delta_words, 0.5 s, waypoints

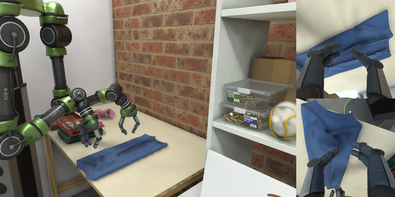R -273 495 958, 0 100 0, -87 0 49, 26, tips 0 -22 145, 12 21 146, -12 21 146. L -106 498 1118, 1 100 0, 98 -1 21, 26, tips 0 22 146, 12 -21 147, -12 -21 147. Base. Camera 587, 0 27 96, 100 0 0

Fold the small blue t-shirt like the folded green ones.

R left 26 up 6 near 44 ccw 20 open 1t500500500i500500500m500500500 L left 195 up 10 near 56 cw 2 open 1t500500500i500500500m500500500 B500500500
